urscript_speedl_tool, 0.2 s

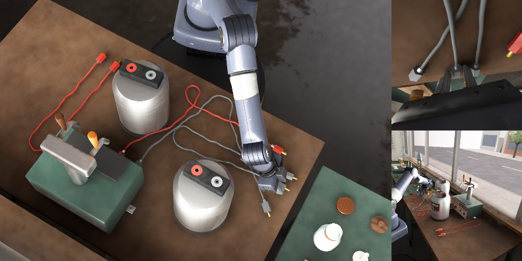R 314 1572 527, 45 88 -13, 27 0 96, 31. Camera 1590, 3 91 41, 100 -3 0

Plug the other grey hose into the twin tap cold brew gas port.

speedl(in_tool([0.010, -0.003, 0.013, 0.00, 0.00, 0.00]), a=5)
rq_move(183)
